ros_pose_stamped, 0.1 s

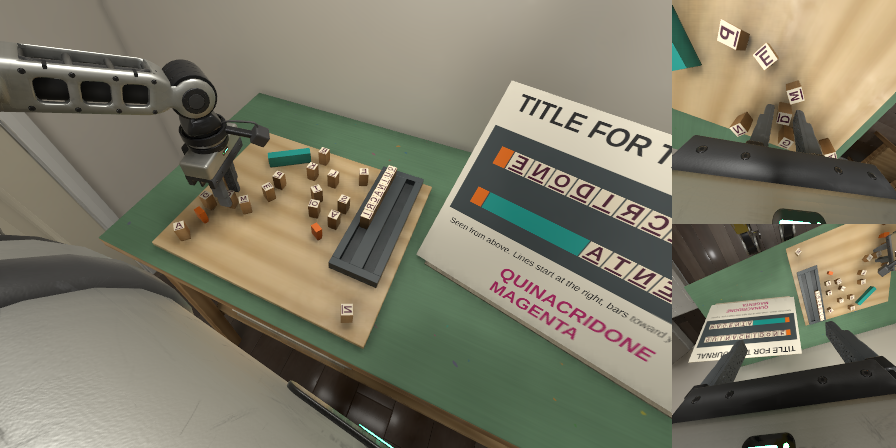R 402 28 463, 0 0 -100, 0 100 0, 110. L 343 423 48, 0 0 -100, -95 -32 0, 28. Base. Head 32 53. Camera 103 39 496, 51 31 -80, 52 -85 0
right_pose: {position: {x: 0.4023, y: 0.0280, z: 0.4629}, orientation: {x: 0.000, y: 1.000, z: 0.000, w: 0.000}}
right_gripper: {position: 0.1100}
left_pose: {position: {x: 0.3433, y: 0.4225, z: 0.0477}, orientation: {x: 0.811, y: -0.584, z: -0.001, w: 0.001}}
left_gripper: {position: 0.0280}
base: {forward: 0.0000, left: 0.0000, turn_left: 0.000}
head: {pan: 0.550, tilt: 0.932}

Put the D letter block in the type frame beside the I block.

right_pose: {position: {x: 0.4025, y: 0.0278, z: 0.4629}, orientation: {x: 0.000, y: 1.000, z: 0.000, w: 0.000}}
left_pose: {position: {x: 0.3431, y: 0.4226, z: 0.0450}, orientation: {x: 0.811, y: -0.585, z: 0.000, w: 0.001}}
head: {pan: 0.550, tilt: 0.930}
